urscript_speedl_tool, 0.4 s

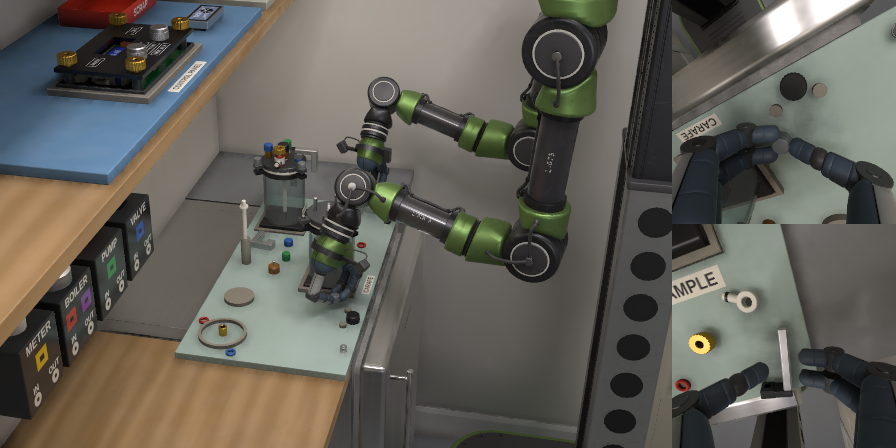R 82 1066 2027, 0 100 0, 40 0 92, 28, tips 0 -23 129, 12 22 130, -12 22 130. L 2 1081 1629, 4 100 8, -70 9 -71, 8, tips 0 13 129, 12 -12 130, -12 -12 130. Base. Camera 1117, 0 49 87, 100 0 0

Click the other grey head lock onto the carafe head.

speedl(in_tool([0.000, 0.000, 0.000, 0.00, 0.00, 0.00]), a=5) # right
rq_move(198) # right
set_thumb([0.000, 0.000, 0.000]) # right
set_index([0.000, 0.000, 0.000]) # right
set_middle([0.000, 0.000, 0.000]) # right
speedl(in_tool([-0.012, 0.063, -0.002, -0.13, -0.41, -1.26]), a=5) # left
rq_move(255) # left
set_thumb([0.000, 0.000, 0.000]) # left
set_index([0.000, 0.000, 0.000]) # left
set_middle([0.000, 0.000, 0.000]) # left
set_base([0.000, 0.000, 0.000])
